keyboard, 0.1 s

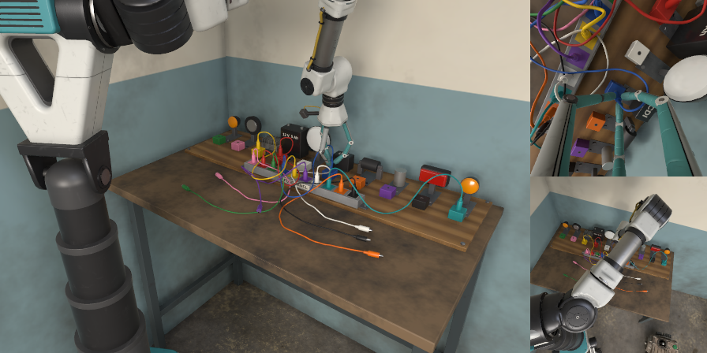R 199 538 1151, 7 98 20, 60 -20 78, 11, tips 0 -12 198, 9 7 199, -9 7 198. Base. Camera 608, -1 46 89, 100 1 0

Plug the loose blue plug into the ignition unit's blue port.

> r4 k3 j1 x3 index -1 0 0
